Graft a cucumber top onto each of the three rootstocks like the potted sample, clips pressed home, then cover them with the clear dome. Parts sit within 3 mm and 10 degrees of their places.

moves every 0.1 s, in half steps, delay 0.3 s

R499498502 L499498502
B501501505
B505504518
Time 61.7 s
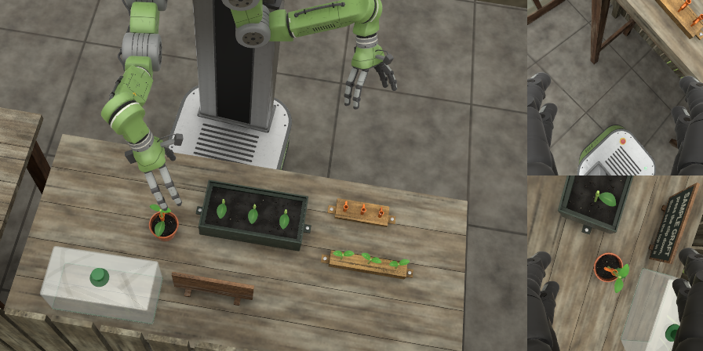C564 R460894434533592479516473405126t518426647i518574647m482574647r482426647e441872515 L598922519518581445419481445126t518574647i518426647m482426647r482574647e512891553

B510507535
B515510551
B518513562
L505504498 B519515568
B519515569
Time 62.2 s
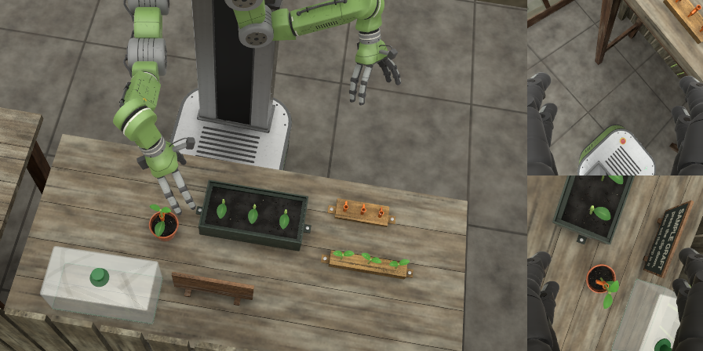C564 R468894431534592481521472406126t518426647i518574647m482574647r482426647e446872510 L602922523521581446422481441126t518574647i518426647m482426647r482574647e515891552

B518514564
B515512555
B511508541
B506504523
hold
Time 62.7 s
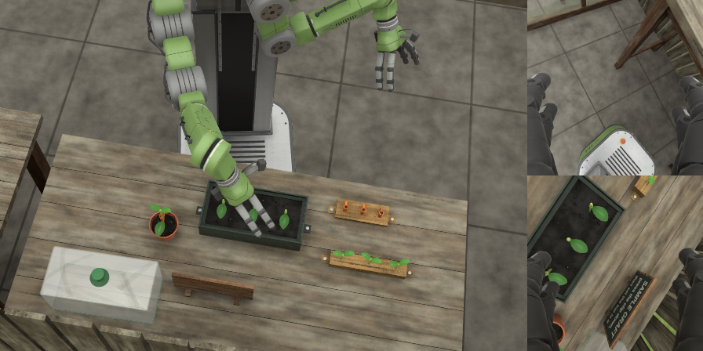C564 R516894416538592491545473415126t518426647i518574647m482574647r482426647e470872490 L621923540534582453440481423126t518574647i518426647m482426647r482574647e528891547

hold
hold
hold
hold
hold
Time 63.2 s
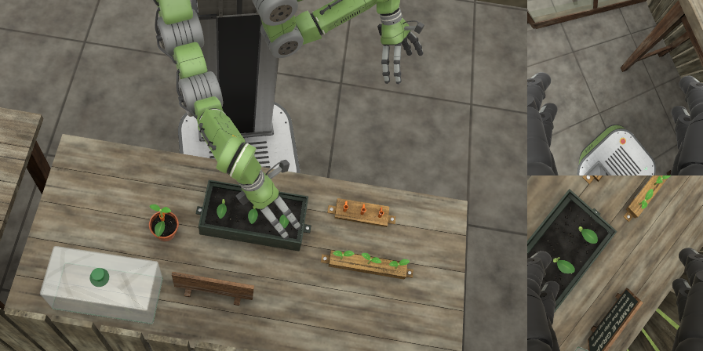C564 R526894416538592492549473417126t518426647i518574647m482574647r482426647e479872485 L624922545537581455444481419126t518574647i518426647m482426647r482574647e532891546

hold
R498498503
hold
hold
E499500
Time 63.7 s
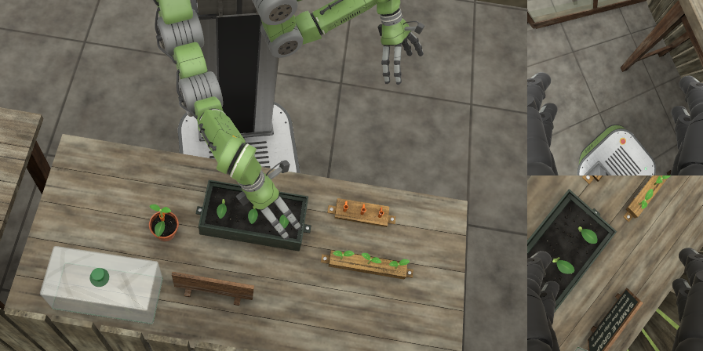C564 R526894416538592493549473417126t518426647i518574647m482574647r482426647e479872485 L625923545537582455444481419126t518574647i518426647m482426647r482574647e532891546

E484505
E455514
E423524
E400531
E398532
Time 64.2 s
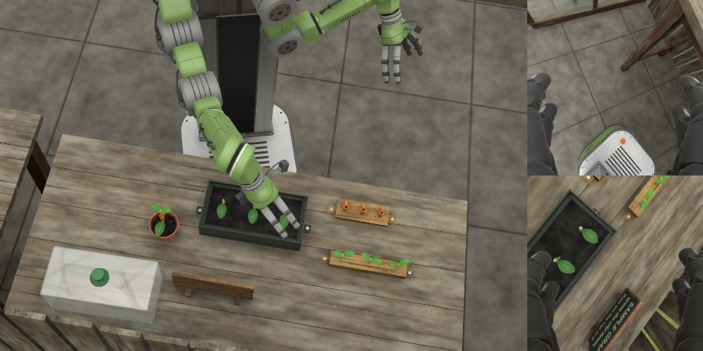C564 R526894416538592493549473417126t518426647i518574647m482574647r482426647e479872485 L624922545537582455444481419126t518574647i518426647m482426647r482574647e532891546

E416527
E448517
hold
hold
hold
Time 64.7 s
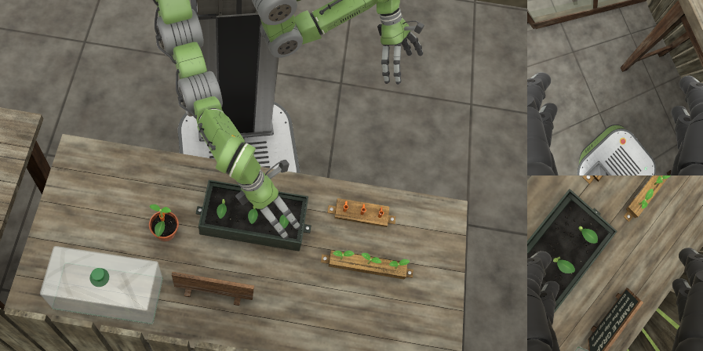C564 R526894416538592493549473417126t518426647i518574647m482574647r482426647e479872485 L624922545537582455444481419126t518574647i518426647m482426647r482574647e532891546

hold
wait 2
R478498494500504500500t500504500i500496500m500496500r500504500 L516502499500508498500t500496500i500504500m500504500r500496500
R455498484500510500500t500509500i500491500m500491500r500509500 L535506495500518496500t500490500i500510500m500510500r500490500
R434498475500514500500t500512500i500489500m500489500r500511500 L549510486498526494500t500488500i500512500m500512500r500488500e560522529
R420498470500518500500t500510500i500489500m500489500r500511500 L554514478498532494500t500490500i500511500m500511500r500489500e566524529
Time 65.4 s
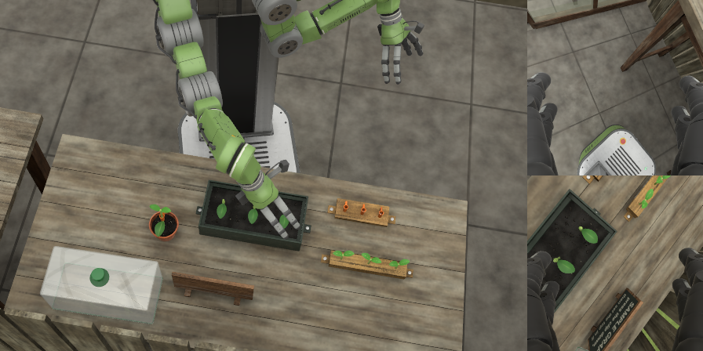C564 R526894416538592493549473417126t518426647i518574647m482574647r482426647e479872485 L624922545537582455444481419126t518574647i518426647m482426647r482574647e532891546

R412500469500518500500t500507500i500489500m500489500r500511500 L544512457499534492500t500493500i500511500m500511500r500489500
R410498469500518500500t500505500i500489500m500489500r500511500 L527510436499534492500t500495500i500511500m500511500r500489500
R410498473500518500500t500505500i500489500m500489500r500511500 L507510416499532492500t500495500i500511500m500511500r500489500
R410498477500520500500t500506500i500489500m500489500r500511500 L492510403499532492500t500494500i500511500m500511500r500489500
R407500481498520500500t500507500i500489500m500489500r500511500 L486510397498532494500t500493500i500511500m500511500r500489500
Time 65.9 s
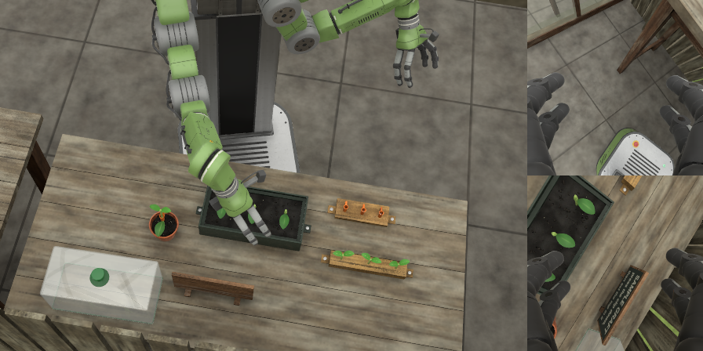C564 R509894409537592488538473412102t518440647i518559647m482559647r482441647e471873483 L636926539529580447426484435102t518560647i518441647m482441647r482559647e546896553

R407500485498518502500t500508500i500489500m500489500r500511500 L486508395498532494500t500492500i500511500m500511500r500489500
R409498487500518502500t500509500i500489500m500489500r500511500 L488508395498532494500t500491500i500512500m500512500r500488500
R410498491500518500500t500509500i500495500m500495500r500505500 L488508397496530494500t500491500i500512500m500512500r500488500
R410498493500518500500t500509500i500495500m500495500r500505500 L484508396496530494500t500491500i500506500m500506500r500494500
R408498497500518500500t500508500 L478510396498530494500t500491500i500505500m500505500r500495500
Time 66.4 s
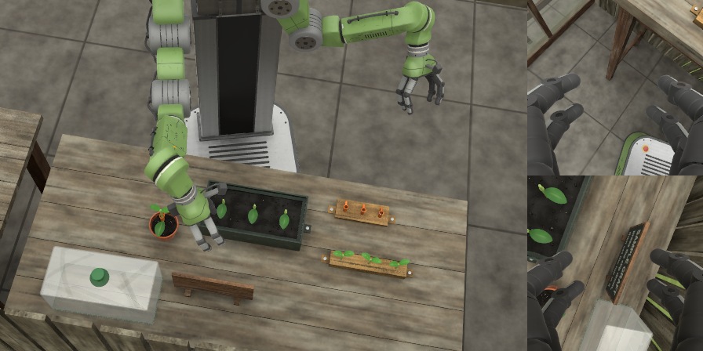C564 R485894402535592481523472407076t518450647i518542647m482542647r482458647e461873481 L635928513517578440409489460076t518550647i518458647m482458647r482542647e550897556

R408498499500520502500t500504499i500491498m500491498r500509498 L470510397499528492500t500488500i500504500m500504500r500496500
R406500502500520502500t500517496i500473492m500473492r500527492 L466512401496528494500t500496499i500509498m500509498r500491498
R407498505500518500500t500502500i500499500m500499500r500501500 L460514402496528494500t500482495i500529490m500529490r500471490
R407498509500518500500t500500501i500508502m500508502r500492502e461492509 L458512404498526494500t500497500i500499500m500499500r500501500
R409498513500518500500 L451512406498520496500i500493502m500493502r500507502
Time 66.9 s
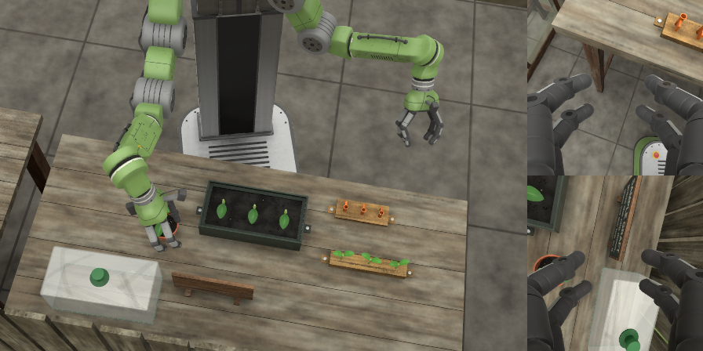C564 R461894399531592476507473404055t518463647i518534647m482534647r482466647e450873482 L631931485504577437401494486050t518535647i518469647m482469647r482531647e559899554

R409498515500518502500 L449512408498516498500
R408500519500520502500t500499500 L445514409498514498500
R410498521500520500500 L447512413498514496500
R412500525500518500500 L455510430498510498500
R412498527500518500500 L468506449498508498500i500499500m500499500r500501500
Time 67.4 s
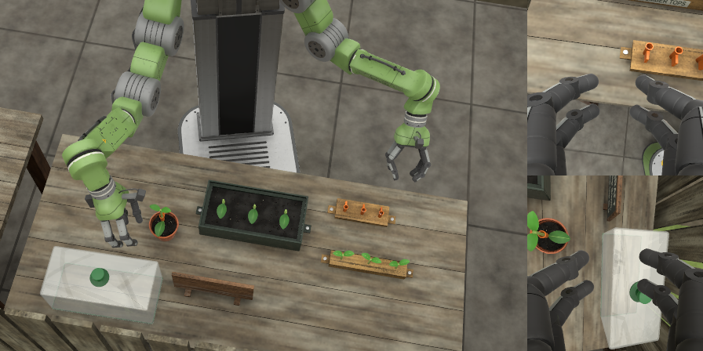C564 R439894401527592472492473404051t518466647i518533647m482533647r482467647e440873484 L620934462495577436400498506037t518528646i518475646m482475646r482525646e565899548

R413498531500518502500 L482502474
R415498531500518502500
R428498528500516500500
R444498524500514500500
R469498514 L502500502
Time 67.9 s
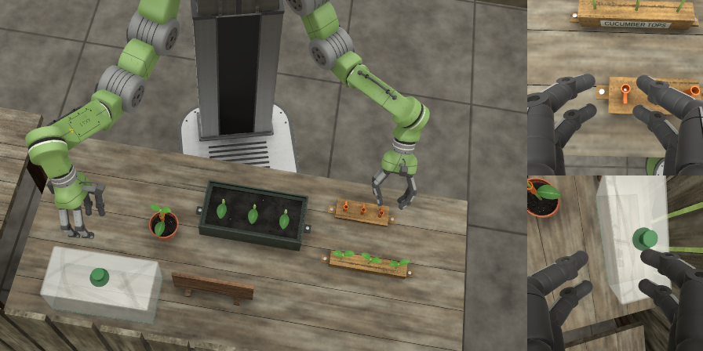C564 R413894406522592467474473407053t518465647i518534647m482534647r482466647e430873488 L609937442490577437401500516042t518529647i518471647m482471647r482529647e567899542

R492498505
hold
hold
hold
hold
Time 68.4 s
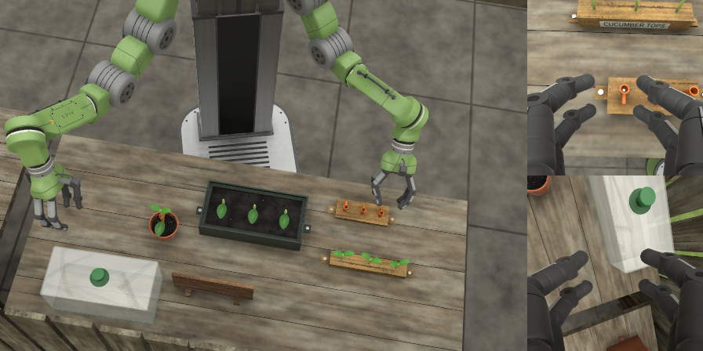C564 R400894411518592465466473410053t518465647i518534647m482534647r482466647e425873490 L609937442490577437401500516042t518529647i518471647m482471647r482529647e567899542

R502496504 L502498504
R502496506 L502498504
R502496504 L502498504
hold
hold
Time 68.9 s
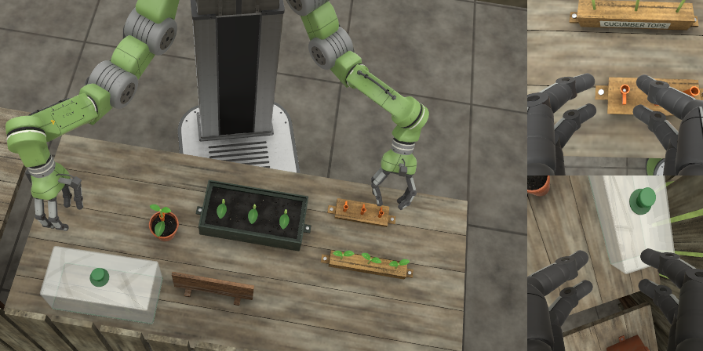C564 R400894411518592465466473410053t518465647i518534647m482534647r482466647e425873490 L609937443490577437401500516042t518529647i518471647m482471647r482529647e567899542

hold
L494504496t500495500i500505500m500505500r500495500
L489510491
L485514487t500495500i500505500m500505500r500495500
L485514485t500495500i500505500m500505500r500495500
L487516487t500495500i500505500m500505500r500495500
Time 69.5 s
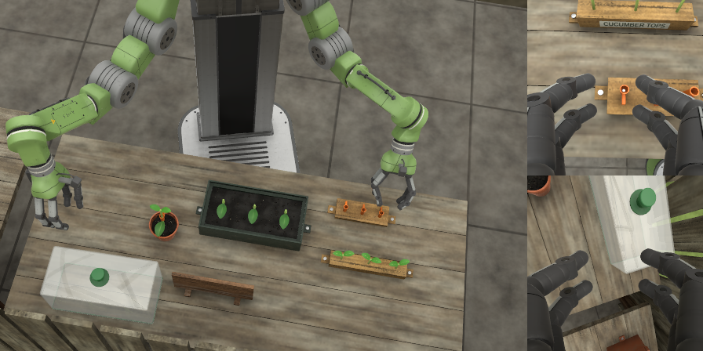C564 R401894411518592465466473410053t518465647i518534647m482534647r482466647e425873491 L608938442490577437401500516038t518527647i518473647m482473647r482527647e567899542

L489520491t500495500i500505500m500505500r500495500
L492522497t500495500i500505500m500505500r500495500
L498522500t500495500i500505500m500505500r500495500
L502520502t500495500i500505500m500505500r500495500
L502518502t500495500i500505500m500505500r500495500
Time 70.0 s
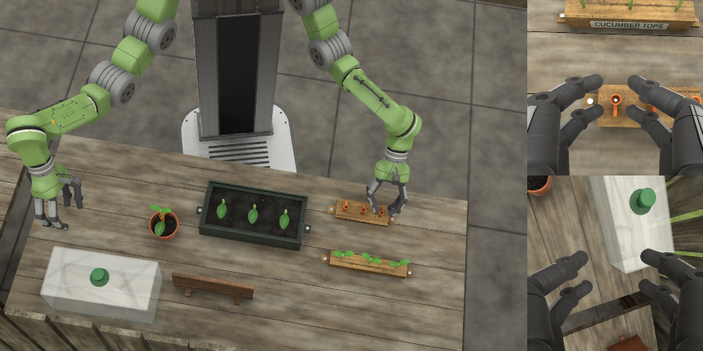C564 R400894411518592465466473410053t518465647i518534647m482534647r482466647e425873491 L605942439490577437401500516024t518520647i518480646m482480646r482520647e567900541

L502512502t500495500i500505500m500505500r500495500
Lt500495500i500505500m500505500r500495500
Lt500495500i500505500m500505500r500495500
Lt500495500i500505500m500505500r500495500
L500494502t500495500i500505500m500505500r500495500
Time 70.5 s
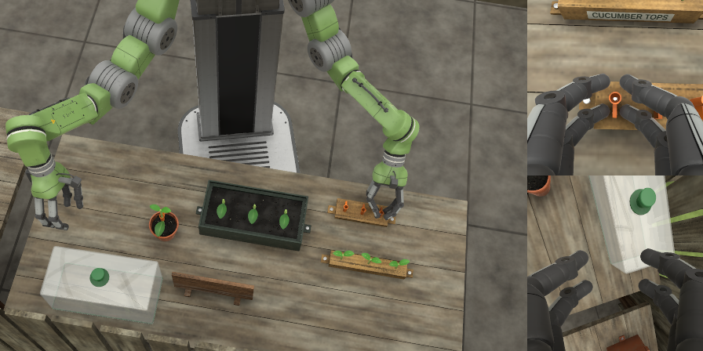C564 R401894411518592465466473410053t518465647i518534647m482534647r482466647e425873491 L605947438490577437401500516008t518511647i518487647m482487647r482513647e566900541

L500476502i500505500m500501500r500499500
L500452502t500493496i500511495m500512494r500488494
L498428502t500490494i500516491m500517491r500483491
L488418503t500497498i500505497m500506497r500493497
L463426509t500498499i500503498m500504498r500496498
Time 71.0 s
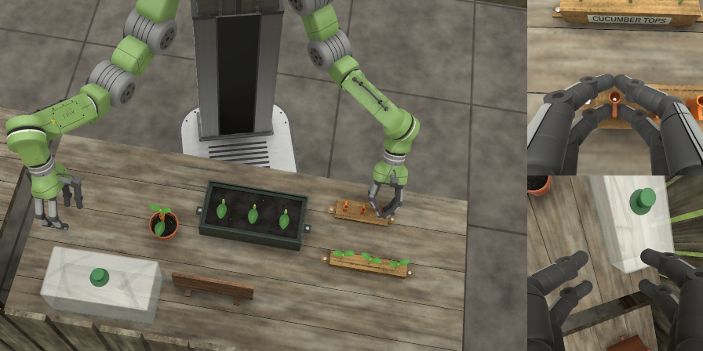C564 R401894411518592465466473410053t518465647i518534647m482534647r482466647e425873491 L605944438490577436401500516000t518506647i518492647m482491647r482509647e566900541

L435442513t500499499i500502499
L409466515r500495498
L394482518m500505498
L390492519
L388492519
